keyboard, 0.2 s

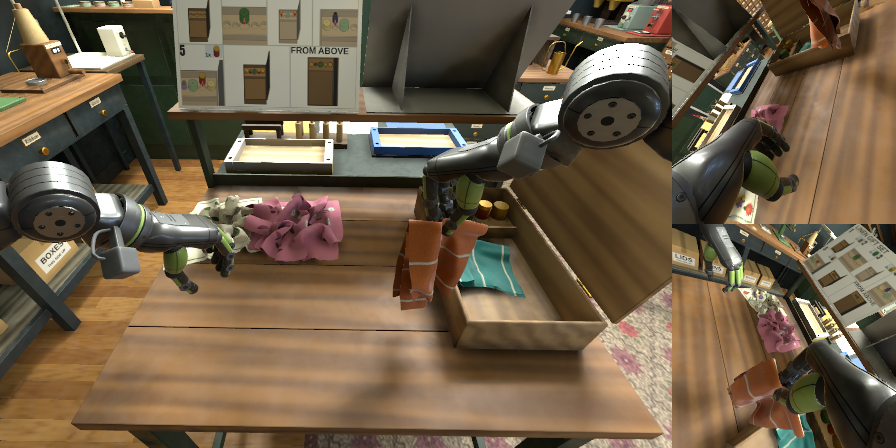R 149 279 333, 0 100 0, -66 0 75, 0, tips 14 36 125, 22 50 126, 5 51 126, -12 47 121, -28 49 109. L -199 384 321, -1 100 2, -71 1 -70, 36, tips 15 -21 125, 21 -72 125, 4 -72 125, -13 -73 122, -27 -75 109. Base. Head 0 40. Camera 538, 1 65 76, 100 -1 0

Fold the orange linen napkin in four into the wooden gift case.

R> d28 r2 e7
